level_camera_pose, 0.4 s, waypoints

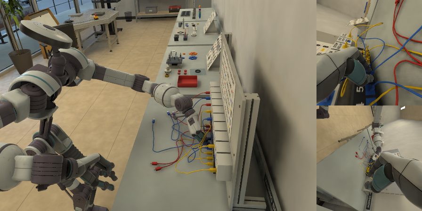R -215 687 651, 64 76 -5, 14 -6 99, 8, tips 21 38 153, 23 79 155, 8 54 93. L 212 918 1139, 61 78 -14, 7 12 99, 1, tips 21 -43 153, 25 -73 154, 9 -56 78. Base. Camera 1830, -3 50 86, 100 6 0
R446672413564576495514494599008t500500500i500500500m500500500 L553730535561578486507512599001t500500500i500500500m500500500 B500500500

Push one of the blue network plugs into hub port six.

R446672413564576495514494599009 L553730535561578486507512599000t502482494i502518494
